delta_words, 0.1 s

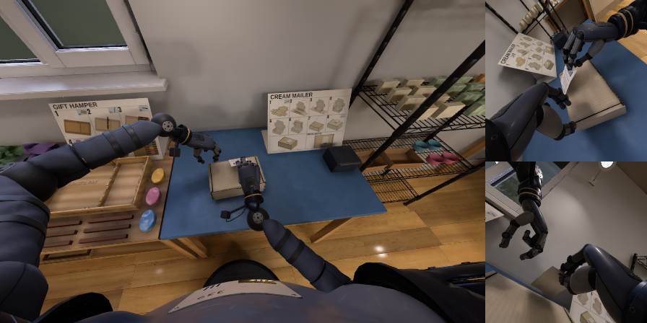R -9 511 387, -18 43 89, -9 -90 42, 0, tips 16 39 123, 24 50 125, 5 51 125, -10 43 56, -22 42 51. L -139 521 415, 1 100 0, -95 0 -31, 34, tips 15 -22 124, 24 -71 125, 6 -71 125, -10 -40 66, -22 -39 59. Base. Head -5 52. Camera 669, 0 79 62, 100 0 0

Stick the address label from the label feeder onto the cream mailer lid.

R right 4 down 21 near 9 tipaway 3 tipleft 1t502508497i498494498m500496498r500499500l501499500 L right 43 down 4 away 11 tipaway 0 open 1t500500500i500500500m500500500r500500500l501500500 B500500500
